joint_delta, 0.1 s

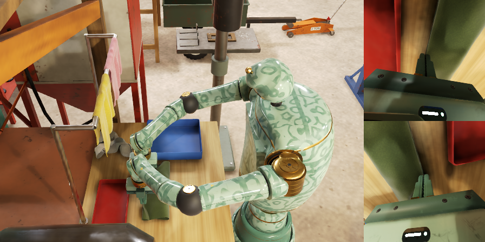R joints 79 6 -79 62 105 -108 -1, 554 -32 30, -1 -1 -100, 100 0 -1, 2. L joints 93 18 -104 72 117 -88 -10, 553 101 31, -1 0 -100, -100 0 1, 2. Torso joints 330. Base. Camera 403 972 1235, -1 -75 -66, -100 1 0

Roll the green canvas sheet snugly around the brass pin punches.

R500501500501500499501498 L500500500500500500500499 B500500500
